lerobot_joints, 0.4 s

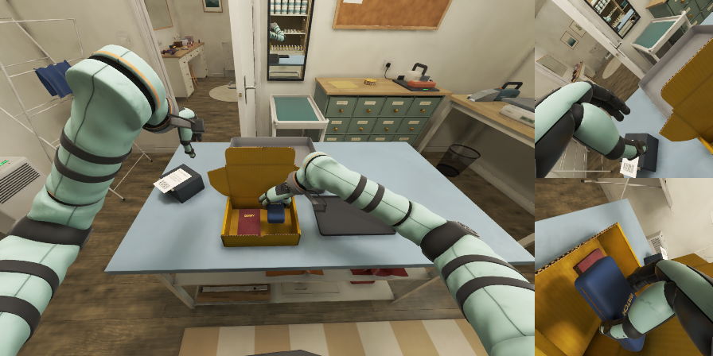R joints 58 44 -43 101 96 -77 -14, 521 -71 102, 25 -1 -97, 5 100 0, 47, tips 13 10 105, 17 69 105, 3 69 105. L joints 73 35 -20 114 99 -151 109, 536 124 324, 18 -1 -98, -98 6 -18, 40, tips 13 -13 105, 18 -65 105, 4 -65 105. Torso joints 219. Base. Head -5 34. Camera 164 -8 554, 73 -7 -68, -9 -100 1
{"right_j1.pos": 58.3, "right_j2.pos": 43.7, "right_j3.pos": -42.7, "right_j4.pos": 101.4, "right_j5.pos": 95.6, "right_j6.pos": -77.3, "right_j7.pos": -13.7, "right_grip.pos": 58, "right_thumb_x.pos": 12.6, "right_thumb_y.pos": 10.0, "right_thumb_z.pos": 104.7, "right_index_x.pos": 17.3, "right_index_y.pos": 69.1, "right_index_z.pos": 105.2, "right_middle_x.pos": 3.4, "right_middle_y.pos": 69.5, "right_middle_z.pos": 105.2, "left_j1.pos": 72.8, "left_j2.pos": 35.2, "left_j3.pos": -20.0, "left_j4.pos": 114.3, "left_j5.pos": 99.4, "left_j6.pos": -151.1, "left_j7.pos": 109.4, "left_grip.pos": 50, "left_thumb_x.pos": 12.6, "left_thumb_y.pos": -12.7, "left_thumb_z.pos": 104.8, "left_index_x.pos": 17.5, "left_index_y.pos": -65.4, "left_index_z.pos": 105.2, "left_middle_x.pos": 3.6, "left_middle_y.pos": -65.5, "left_middle_z.pos": 105.3, "t1.pos": 219.2, "forward.pos": 0.0, "left.pos": 0.0, "turn_left.pos": 0.0, "pan.pos": -5.1, "tilt.pos": 33.7}

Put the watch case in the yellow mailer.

{"right_j1.pos": 55.9, "right_j2.pos": 42.5, "right_j3.pos": -43.0, "right_j4.pos": 100.1, "right_j5.pos": 93.3, "right_j6.pos": -75.4, "right_j7.pos": -16.2, "right_grip.pos": 39, "right_thumb_x.pos": 13.7, "right_thumb_y.pos": 30.6, "right_thumb_z.pos": 101.6, "right_index_x.pos": 17.0, "right_index_y.pos": 55.6, "right_index_z.pos": 103.3, "right_middle_x.pos": 3.5, "right_middle_y.pos": 62.8, "right_middle_z.pos": 104.2, "left_j1.pos": 75.3, "left_j2.pos": 33.9, "left_j3.pos": -24.2, "left_j4.pos": 111.5, "left_j5.pos": 95.1, "left_j6.pos": -146.6, "left_j7.pos": 108.3, "left_grip.pos": 46, "left_thumb_x.pos": 12.6, "left_thumb_y.pos": -15.2, "left_thumb_z.pos": 104.8, "left_index_x.pos": 17.5, "left_index_y.pos": -64.0, "left_index_z.pos": 105.2, "left_middle_x.pos": 3.6, "left_middle_y.pos": -64.0, "left_middle_z.pos": 105.3, "t1.pos": 218.4, "forward.pos": -0.1, "left.pos": 0.2, "turn_left.pos": 0.0, "pan.pos": -5.0, "tilt.pos": 33.8}
